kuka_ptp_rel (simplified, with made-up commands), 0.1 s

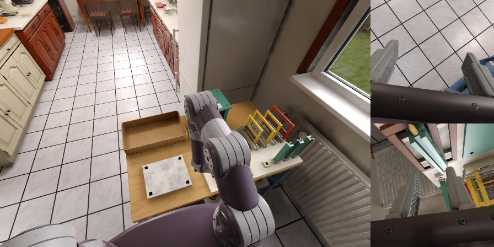R joints -3 53 20 124 72 -46 36, 310 -327 900, 4 -68 -73, 99 -8 13, 40. L joints 103 -7 54 136 125 44 -3, 132 437 1031, 47 49 -73, 72 -69 0, 94. Torso joints 803. Base. Camera 16 -22 1676, 63 -19 -75, -29 -96 0

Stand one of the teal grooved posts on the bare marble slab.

R: PTP_REL {A1 -1.66, A2 1.47, A3 0.79, A4 -0.61, A5 -0.50, A6 -1.55, A7 -0.40}
